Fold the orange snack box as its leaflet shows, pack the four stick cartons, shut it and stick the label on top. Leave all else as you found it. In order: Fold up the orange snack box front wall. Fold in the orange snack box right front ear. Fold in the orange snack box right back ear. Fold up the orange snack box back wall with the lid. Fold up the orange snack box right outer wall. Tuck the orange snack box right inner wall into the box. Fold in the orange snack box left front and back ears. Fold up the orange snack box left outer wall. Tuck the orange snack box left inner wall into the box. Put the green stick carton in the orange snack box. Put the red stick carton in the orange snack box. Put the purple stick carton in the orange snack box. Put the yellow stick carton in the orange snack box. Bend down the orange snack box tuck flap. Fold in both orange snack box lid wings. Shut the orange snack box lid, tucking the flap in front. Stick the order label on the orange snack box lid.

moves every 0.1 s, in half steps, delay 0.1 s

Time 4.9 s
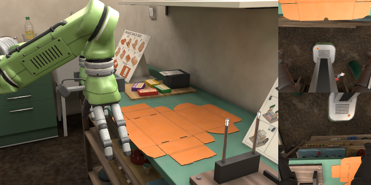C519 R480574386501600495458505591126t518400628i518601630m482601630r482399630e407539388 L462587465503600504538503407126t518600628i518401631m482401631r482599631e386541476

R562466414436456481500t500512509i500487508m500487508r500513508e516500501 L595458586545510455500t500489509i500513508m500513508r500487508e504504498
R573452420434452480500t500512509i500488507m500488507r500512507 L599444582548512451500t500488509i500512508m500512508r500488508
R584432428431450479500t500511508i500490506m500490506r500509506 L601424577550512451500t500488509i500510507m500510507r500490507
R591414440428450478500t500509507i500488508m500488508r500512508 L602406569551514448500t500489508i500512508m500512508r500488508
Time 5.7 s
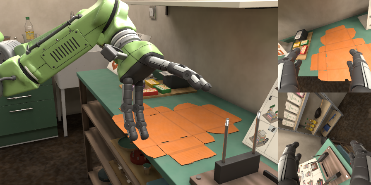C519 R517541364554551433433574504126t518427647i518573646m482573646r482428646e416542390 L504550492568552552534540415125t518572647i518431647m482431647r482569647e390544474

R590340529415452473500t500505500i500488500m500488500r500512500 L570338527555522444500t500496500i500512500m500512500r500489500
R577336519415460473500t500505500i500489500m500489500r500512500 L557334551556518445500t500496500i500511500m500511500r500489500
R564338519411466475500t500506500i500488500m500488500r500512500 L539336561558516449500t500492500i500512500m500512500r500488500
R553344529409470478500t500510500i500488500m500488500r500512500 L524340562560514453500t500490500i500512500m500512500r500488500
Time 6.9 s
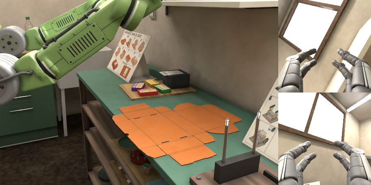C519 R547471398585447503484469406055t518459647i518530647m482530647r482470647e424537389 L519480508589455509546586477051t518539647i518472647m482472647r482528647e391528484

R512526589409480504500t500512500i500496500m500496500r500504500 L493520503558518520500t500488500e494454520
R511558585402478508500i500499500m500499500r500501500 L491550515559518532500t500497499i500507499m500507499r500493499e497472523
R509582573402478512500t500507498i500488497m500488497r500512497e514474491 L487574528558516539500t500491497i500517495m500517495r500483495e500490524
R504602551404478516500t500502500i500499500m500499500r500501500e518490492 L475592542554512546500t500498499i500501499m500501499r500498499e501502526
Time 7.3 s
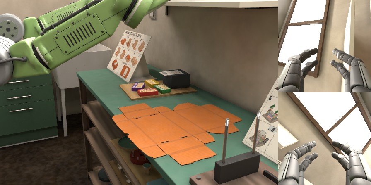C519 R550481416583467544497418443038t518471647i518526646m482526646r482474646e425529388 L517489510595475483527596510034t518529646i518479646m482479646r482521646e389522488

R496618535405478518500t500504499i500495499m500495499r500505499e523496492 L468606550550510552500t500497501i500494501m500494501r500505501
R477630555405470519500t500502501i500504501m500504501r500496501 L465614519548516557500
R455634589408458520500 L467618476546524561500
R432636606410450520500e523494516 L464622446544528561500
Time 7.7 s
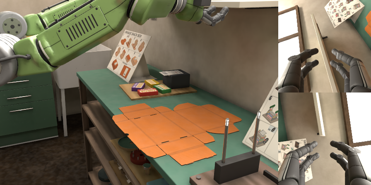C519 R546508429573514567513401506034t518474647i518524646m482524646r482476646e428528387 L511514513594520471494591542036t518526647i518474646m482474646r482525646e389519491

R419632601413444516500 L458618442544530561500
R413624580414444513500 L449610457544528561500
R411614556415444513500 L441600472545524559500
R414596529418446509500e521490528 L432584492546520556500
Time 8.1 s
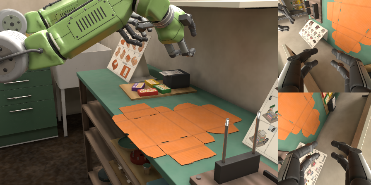C519 R528536446543562566508425565035t518474647i518526646m482526646r482474646e431526392 L501538504570564469470566569036t518526647i518474646m482474646r482525646e391518490

R420582508419446506500 L426572508545518554500
R431566488423450505500 L424554522546516552500
R438550476425452504500 L427542532545512550500
R449532466428454500500e512492530 L429524542546510547500
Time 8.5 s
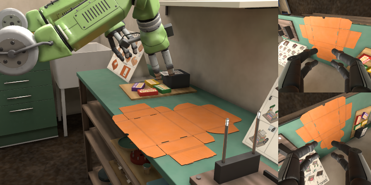C519 R514551443523591535481469593035t518474647i518526646m482526646r482474646e433524397 L485552509539592489461527588036t518526647i518474646m482474646r482525646e393518488

R461518463434458500500e511496528 L434512544543508542500
R478508475456472500500 L456502529530506528500
R491502489480488500500 L483500510
hold
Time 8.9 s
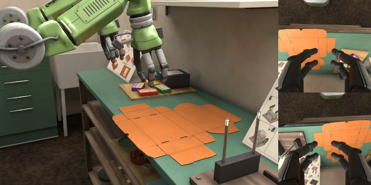C519 R509554437519598508461500592035t518474647i518526646m482526646r482474646e433524401 L475554516519598508461500592036t518526647i518474646m482474646r482525646e394517487

R497498499
hold
hold
R496498502 L497498497
R494498501 L497498497
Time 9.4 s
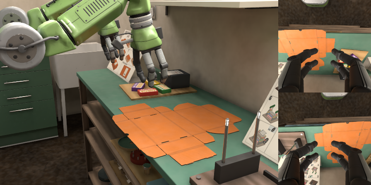C519 R509554437519598508461500592035t518474647i518526646m482526646r482474646e433523401 L476554516519598508461500592036t518526647i518474646m482474646r482525646e394517487

hold
hold
hold
Le505506502
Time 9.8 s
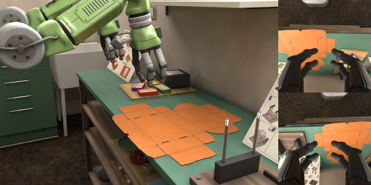C519 R508554438519598508461500592035t518474647i518526646m482526646r482474646e433523401 L476554516519598508461500592036t518526647i518474646m482474646r482525646e394517487

R500510500e503512501 L497510499e505520502
R500528500e503530501 L497528499e503534501
R497544499e503546501 L497544499e503546501
R497554499e500554500 L497554499e502552499
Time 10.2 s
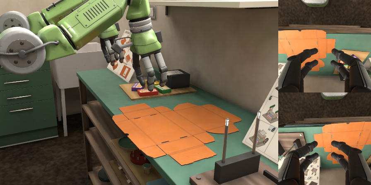C519 R508559438519598508461500592035t518474647i518526646m482526646r482474646e433529401 L475559516519598508461500592036t518526647i518474646m482474646r482525646e394523487

R497560499e500556500 L499560498e500556500
R497556499e500552500 L497556499e500552500
R497546499e500546500 L497546499e503546501
R497538499e503542501 L497536499e503542501
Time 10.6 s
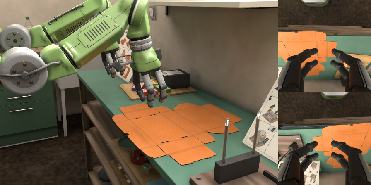C519 R508571438519598508461500592035t518474647i518526646m482526646r482474646e433540401 L475571516519598508462500592036t518526647i518474646m482474646r482525646e394534487

R497528499e505536502 L497528499e505538502
R497514499e505522502 L497514499e505522502
hold
hold
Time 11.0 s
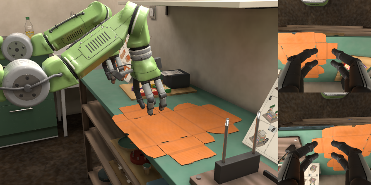C519 R508574438519598508462500592035t518474647i518526646m482526646r482474646e433545401 L476574516519598508462500592036t518526647i518474646m482474646r482525646e394539487

hold
hold
R534518506503498492500t500503499i500498500m500498500r500502500e503498501 L531524523503498492500t500497500i500502500m500502500r500498500e520530510
R568538513507498486500t500506499i500496500m500496500r500504500 L561546547508498483500t500494500i500505500m500505500r500495500
R587550517508498483500t500505500i500496500m500496500r500504500 L579560561509498481500
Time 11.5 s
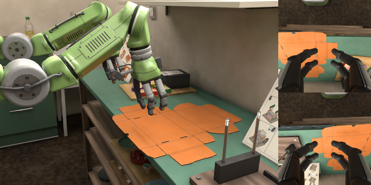C519 R512577438522597509461500592033t518476646i518525646m482525646r482475646e435545401 L479578519522597509461500592034t518524647i518475646m482475646r482525646e398543489

R591546520509498481500t500504500i500496500m500496500r500504500 L581556562510498480500t500494500i500505500m500505500r500495500
R587548517508498479500t500504500i500496500m500496500r500504500 L579558561510496480500i500505500m500505500r500495500
R585546516510498478500t500503500i500496500m500496500r500504500 L575556558510498478500t500499500i500501500m500501500r500499500
R584546514510498478500i500497499m500497499r500503499 L575554558511498477500t500495498i500507498m500507498r500493498
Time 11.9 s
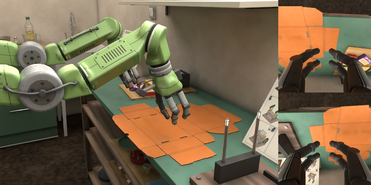C519 R531587443533593515460500591022t518482646i518520646m482520646r482480646e443550403 L496589531534593515459500591021t518517647i518481646m482481646r482519646e406549494

R585546516510498478500t500508497i500488496m500488496r500512496 L576556560511498477500t500499500i500502500m500502500r500499500
R586546515508498479500t500501500i500498500m500498500r500502500 L578556559511496477500t500497499i500504499m500504499r500496499
R587548517509498481500t500506498i500492498m500492498r500508498 L572554555510496478500t500502501i500499501m500499501r500501501
R587548517509498481500t500496501i500504502m500504502r500496502 L545534536
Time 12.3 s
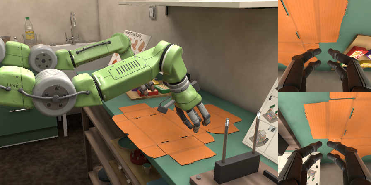C519 R549596446545587521458500591011t518486645i518513645m482513645r482487645e451552405 L513601543546586522457500590015t518515646i518484646m482484646r482516646e414551499

R580544516509498481500t500497502 L517512514
R550524508506500484500t500496502i500505502m500505502r500495502
R516506501 L495498498
hold
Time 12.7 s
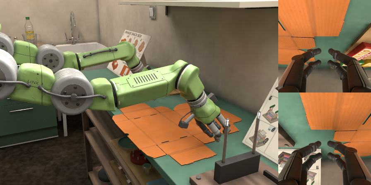C519 R563604449553581525457500590016t518483647i518516646m482516646r482484646e457552406 L517604547550584524457500590018t518517647i518483646m482483646r482516646e415551500

hold
hold
R500500500
R502500499 L500500500
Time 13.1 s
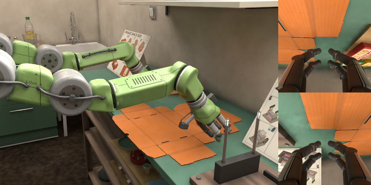C519 R563604449554581525457500590017t518483647i518517646m482517646r482483646e457552406 L517604547550583524457500590018t518517647i518483646m482483646r482516646e415551500

R502500499 L500500500
hold
hold
hold
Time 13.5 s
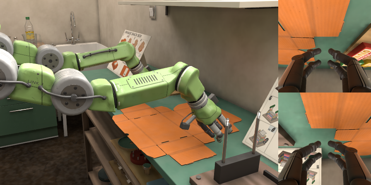C519 R563604449554581525457500590017t518483647i518517646m482517646r482483646e457552406 L517604547550583524457500590018t518517647i518483646m482483646r482516646e415551500

R496520500 L500518500501502497500
R496540502502500499500 L500538500502502495500
R496546500 L497544499
R495530498 L495530498
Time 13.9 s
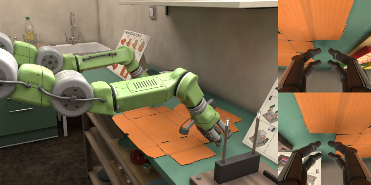C519 R563610449554580526457500590017t518483647i518517646m482517646r482483646e457554406 L517610547552582524458500591018t518517647i518483646m482483646r482517646e414553500

R489518494 L489518494
R478512490 L479510488
R460512481497500508500 L466512483497500508500
R444512475492502517500t501499500 L452512478494502516500
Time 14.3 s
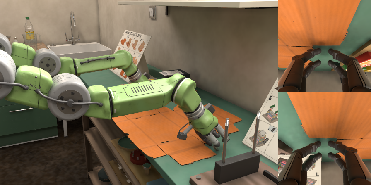C519 R560611448553581525457500590016t518484647i518516646m482517646r482483646e454556405 L514612546551582524458500591017t518517647i518483646m482483646r482517646e412555498

R439514473490502522500 L447512476491502519500
R439514473489502523500i500502501 L447512476490504520500t501501500i500499501
R438514471489502523500t501498500 L447512476490504520500
R438514471489502523500 L447512476492502521500
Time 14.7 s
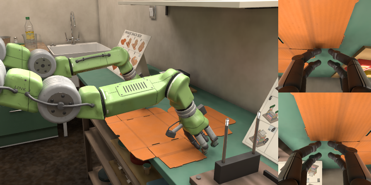C519 R550612443544588520459500591016t518484646i518516646m482517646r482483646e451556404 L506612542543588519459500591017t518516646i518484646m482483646r482517646e409555497

R438514471491502524500t501498501 L445514477492502521500
R440514470491502524500i500503501 L447514476491502519500i500498501
R455514479492502517500 L461512483493502514500
R473512488i500503501 L477512489495502509500t501502501
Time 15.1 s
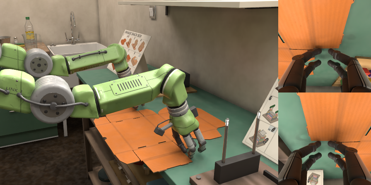C519 R539612438531594514460499592017t519484646i518517646m482517646r482483646e447555402 L496612537532594514460500592016t518516646i518484646m482483646r482517646e406554496

R484512494496500506500 L487512495i500497502
R489512496498500505500i500503502
L492512497499500503500i500496502
hold
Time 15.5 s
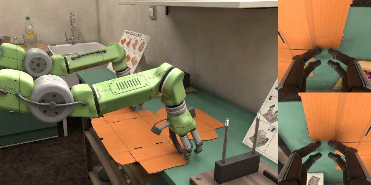C519 R537612437529595513461500592017t519483646i518516646m482517646r482483646e446555402 L495612537530595512461500592017t519517646i518484646m482483646r482517646e406554496

Rt500498501
hold
R494506496t500495501i500507501m500503500r500497500 L494506496t500505501i500493501m500497500r500503500
R496474502500496496500t500488501i500514501m500509500r500491500 L504478498499500507500t500512501i500486501m500492500r500509500
R492442506499490487500t500486501i500516501m500509500r500491500 L515448495498500510500t500520500i500478500m500487500r500514500
R460442505494474477500t500493500i500509500 L519446465496500511500t500519499i500479499m500483500r500517500
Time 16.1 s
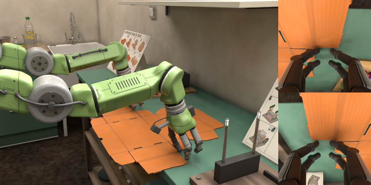C519 R536607438532594513458501591038t518473647i518527647m482523647r482477646e444555402 L496608536526596511461500592040t519528647i518472647m482476647r482524647e409551497

R418472498485458472500t500500499i500500499 L508476426493502514500t500515499i500484499m500482500r500518500
R390492491480448467500t500503499i500496499 L501496402494502516500t500513500i500486500m500481500r500519500
R386494491480444465500 L502500395494500516500t500514500i500486500m500481500r500519500
R388498492480442465500 L504506395492500517500t500516500i500484500m500481500r500519500
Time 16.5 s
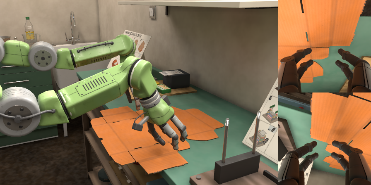C519 R518603437547587516434523571038t518473647i518527647m482526647r482474647e420563394 L497606519516598507462499592079t519547647i518453647m482454647r482546647e413547492

R392500495480444465500t500501500 L505508396491500515500t500516500i500483500m500481500r500519500
R394502498477446464500 L506508398491500515500t500518500i500482500m500482500r500518500
R396504504472446464500 L504508399493500514500t500518499i500482498m500482498r500518498
R399510511470450463500 L504510412495500513500t500513498i500486497m500486497r500514497
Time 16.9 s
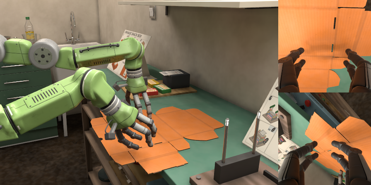C519 R497602437560577523422551536036t518474647i518526647m482526647r482474647e396565380 L499607498506600503461500592124t519570647i518431647m482431647r482570647e418543486

R402514517469452461500 L500518429494500511500t500508498
R403518523466454460500 L499526461t500505499i500496499
R406520526466456460500 L500534487
R415530526468460464500 L498538501t499500500
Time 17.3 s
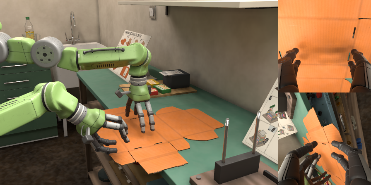C519 R478605441571564527433575498036t518474647i518526647m482526647r482474647e389563362 L499612488500600500461500592126t519580645i518422644m482423644r482577644e422543483

R433540522473466471500 L499536503
R469552519485478481500 L498522501
R506556517 L496520502t500497500
R540532521
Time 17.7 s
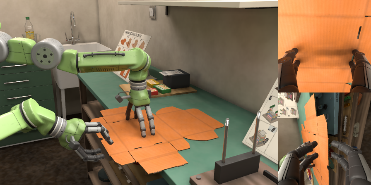C519 R471614445576557532448582478036t518474647i518526647m482526647r482474647e393565356 L499615488502600500461500592126t518580643i518422644m482422644r482579644e423544483

R555500523499500503500 Lt500496501
R541478517497500508500 Lr500499501
R518470510494500516500e499510527 Li500502501e500504500
R508466503490500522500 Lt500494503i500508503m500506502r500494502
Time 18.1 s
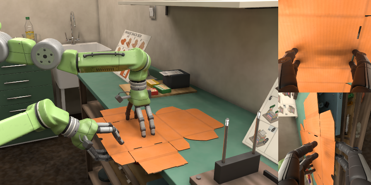C519 R478612448573561531443579477036t518474647i518527647m482527647r482474647e393567364 L499615488502600500461500592126t519580643i518421644m482422644r482579644e422543483

R511464506488500527500 Lt500491504i500512505m500510504r500490504
R518462510487500530500
R523462511488500532500i500496499m500496499 Li500512505m500509504r500489504
R529462515486500533500 Li500511504
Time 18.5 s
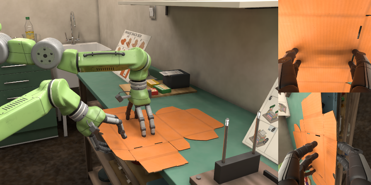C519 R481606449559577525429564470041t518474647i518531647m482531647r482474647e396567374 L499614488501600500461501592126t519580643i518422645m482425645r482577645e423543483

R535464519485500535500i500493499m500493499 Lt499493503i500508503m500505502r500494503
R543470522485500535500i500492498m500492498 Lt499494503i500506502m500503501r500496502
R548476524486500537500i500491498m500491498 Lt499495502i500504502m500501501r500498501
R552486527484500538500i500490498m500490498 Lt499496502i500503501r500498501
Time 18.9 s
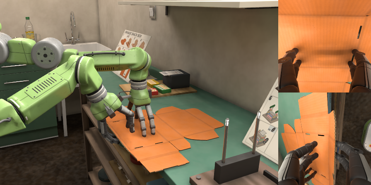C519 R487602452538591516416541464040t518474647i518530647m482530647r482474647e410564390 L500614488502600500461500592126t519580644i518422644m482425646r482576645e423543483

R552494527484500538500i500490498m500490498 Lm500501500r500499500
R551502525484502538500i500490498m500490498 Lt499497501i500502501m500500499
R548508522484502536500m500490498
R542514520486502533500i500491498 Lr500500501
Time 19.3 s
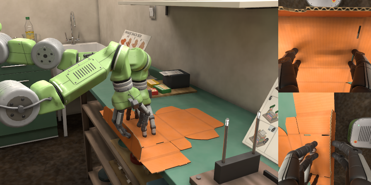C519 R496602456512599506409514461036t518474647i518526647m482527647r482474647e430555405 L500615488502600501460500592126t519579644i518421644m482423644r482576645e423543482

R537520518488500527500m500491498 Lt499498501
R528520513491502519500 Lm500500501
R520518510493502514500i500494498m500493498 Li500502501
R514516507495502509500i500496499
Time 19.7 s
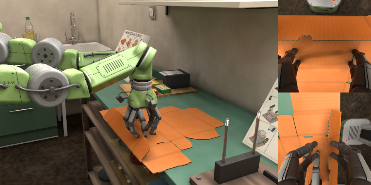C519 R502606458496600499408496460033t518474647i518524646m482524646r482474647e442549414 L500615488502600501460500592126t519579644i518421644m482423645r482577645e422543482

R511516506498502505500m500494498 Lr500500499
Ri500495499m500493498
Ri500494499
hold
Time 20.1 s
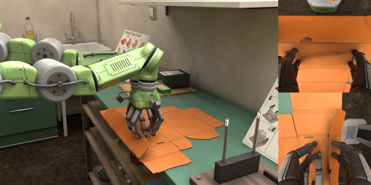C519 R503606459493600498408493461036t518474647i518527646m482527646r482474647e445548415 L500615488502600501460500592126t519579644i518421644m482423645r482576644e423543483

hold
hold
Rm500491498
hold
Rm500490498
hold
hold
hold
Ri500493500m500489498
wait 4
Ri500492499m500488498
hold
hold
hold
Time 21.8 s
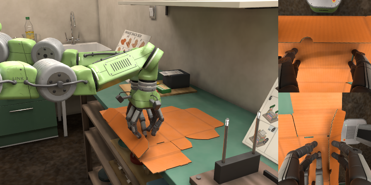C519 R503606459493600498408493460036t518474647i518526647m482527647r482474647e445548415 L500615488502600501460500592126t519579644i518421644m482423645r482576644e423543483

Rm500488497
hold
hold
hold
hold
hold
Rm500487497
hold
hold
Rm500487496
hold
hold
hold
hold
Ri500493499
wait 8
Ri500494499m500487496
hold
R497504499502502495500
R489496496504502489500
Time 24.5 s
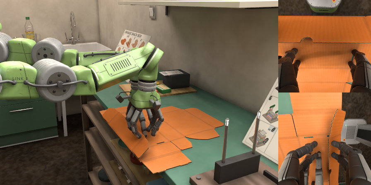C519 R503606458494600498408494460035t518474647i518525646m482525646r482474647e445548415 L500615488502600501460500592126t519579644i518421644m482423645r482576644e423543483

R476488491508502479500
R463480486512502468500m500490498
R450480481516502462500i500502500m500494499
R444484479517502459500i500505501m500498500
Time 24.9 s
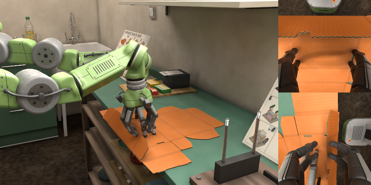C519 R497602456513599506409515461030t518474647i518521646m482516644r482474647e429555405 L500615488502600501460500592126t519579644i518421644m482423645r482577644e423543483

R446492479514502463500i500505501m500501501
R453500480513502470500m500504502
R465506485509500481500m500506502
R476506491504500489500i500501500m500508502
